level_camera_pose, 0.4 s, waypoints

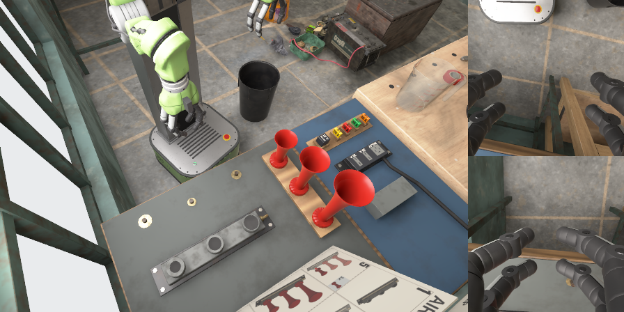R -117 593 440, 3 100 -3, 79 0 61, 20, tips 18 -18 147, 18 18 146, -18 18 146, -18 -18 146. L 122 552 841, 0 100 0, 70 0 71, 85, tips 18 50 147, 18 -50 147, -18 -50 147, -18 50 147. Base. Camera 715, 2 86 50, 100 -3 0
R471648360503600497579500561020t500500500i500500500m500500500r500500500 L530638460500600500570500571085t500500500i500500500m500500500r500500500 B500500500

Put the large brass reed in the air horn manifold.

R470648361503600497579500561020 L530638461500600500570500571085i500500499m500500499r500500499 B524492476
